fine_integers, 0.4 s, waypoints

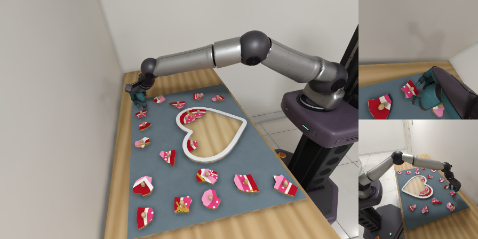R 775 -218 68, -1 -1 -100, 67 -74 0, 15, tips 15 26 125, 15 68 125, 6 43 74, -10 40 66, -22 39 59. Base. Camera 673 514 561, -7 -76 -64, -98 18 -11
77461,-21822,6752,29268,11336,-133,1469,1508,2577,12463,1543,6781,12550,598,4311,7418,-1002,4035,6582,-2154,3929,5938,0,0,0

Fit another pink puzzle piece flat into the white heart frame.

78383,-23072,5112,28898,12334,-10,1414,1520,2518,12380,1530,6746,12546,578,4351,7382,-1007,4034,6583,-2131,3939,5942,-9,-12,0
